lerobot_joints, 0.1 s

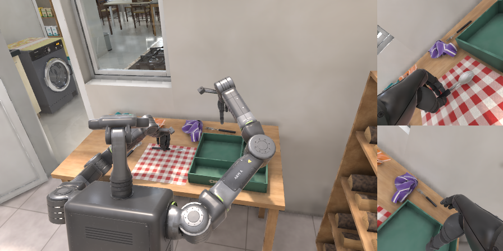R joints 127 37 -78 69 75 -85 31, 701 -250 971, 0 0 -100, 100 0 0, 96, tips 15 -12 123, 21 106 124, 4 106 125, -13 107 122, -28 104 102. L joints 88 15 -50 96 37 -102 47, 625 35 813, 0 0 -100, -99 13 0, 9, tips 15 -33 124, 21 -57 126, 4 -57 125, -13 -52 121, -28 -53 109. Torso joints 91. Base. Camera -382 -347 1605, 82 21 -53, 20 -98 -6
{"right_j1.pos": 126.9, "right_j2.pos": 36.9, "right_j3.pos": -77.8, "right_j4.pos": 69.3, "right_j5.pos": 75.4, "right_j6.pos": -85.1, "right_j7.pos": 31.5, "right_grip.pos": 100, "right_thumb_x.pos": 15.0, "right_thumb_y.pos": -12.1, "right_thumb_z.pos": 123.1, "right_index_x.pos": 21.1, "right_index_y.pos": 105.7, "right_index_z.pos": 124.2, "right_middle_x.pos": 4.0, "right_middle_y.pos": 106.4, "right_middle_z.pos": 125.3, "right_ring_x.pos": -12.5, "right_ring_y.pos": 106.8, "right_ring_z.pos": 121.6, "right_little_x.pos": -28.1, "right_little_y.pos": 104.4, "right_little_z.pos": 102.2, "left_j1.pos": 88.3, "left_j2.pos": 14.6, "left_j3.pos": -49.6, "left_j4.pos": 96.0, "left_j5.pos": 37.5, "left_j6.pos": -102.0, "left_j7.pos": 46.7, "left_grip.pos": 9, "left_thumb_x.pos": 14.9, "left_thumb_y.pos": -32.8, "left_thumb_z.pos": 124.3, "left_index_x.pos": 20.8, "left_index_y.pos": -57.0, "left_index_z.pos": 126.0, "left_middle_x.pos": 3.8, "left_middle_y.pos": -56.8, "left_middle_z.pos": 124.6, "left_ring_x.pos": -12.8, "left_ring_y.pos": -52.4, "left_ring_z.pos": 121.4, "left_little_x.pos": -27.5, "left_little_y.pos": -52.7, "left_little_z.pos": 109.1, "t1.pos": 90.9, "forward.pos": 0.0, "left.pos": 0.0, "turn_left.pos": 0.0}

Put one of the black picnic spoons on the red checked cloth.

{"right_j1.pos": 126.8, "right_j2.pos": 36.9, "right_j3.pos": -77.8, "right_j4.pos": 69.3, "right_j5.pos": 75.4, "right_j6.pos": -85.1, "right_j7.pos": 31.5, "right_grip.pos": 100, "right_thumb_x.pos": 14.9, "right_thumb_y.pos": -12.0, "right_thumb_z.pos": 123.1, "right_index_x.pos": 21.1, "right_index_y.pos": 105.6, "right_index_z.pos": 124.2, "right_middle_x.pos": 3.9, "right_middle_y.pos": 106.3, "right_middle_z.pos": 125.3, "right_ring_x.pos": -12.6, "right_ring_y.pos": 106.7, "right_ring_z.pos": 121.6, "right_little_x.pos": -28.2, "right_little_y.pos": 104.3, "right_little_z.pos": 102.2, "left_j1.pos": 88.8, "left_j2.pos": 15.1, "left_j3.pos": -50.4, "left_j4.pos": 95.8, "left_j5.pos": 38.5, "left_j6.pos": -101.2, "left_j7.pos": 46.7, "left_grip.pos": 0, "left_thumb_x.pos": 15.1, "left_thumb_y.pos": -47.0, "left_thumb_z.pos": 120.0, "left_index_x.pos": 20.2, "left_index_y.pos": -46.1, "left_index_z.pos": 122.0, "left_middle_x.pos": 4.1, "left_middle_y.pos": -53.6, "left_middle_z.pos": 123.3, "left_ring_x.pos": -12.6, "left_ring_y.pos": -51.0, "left_ring_z.pos": 120.8, "left_little_x.pos": -27.0, "left_little_y.pos": -52.6, "left_little_z.pos": 109.0, "t1.pos": 91.1, "forward.pos": 0.0, "left.pos": 0.0, "turn_left.pos": 0.0}
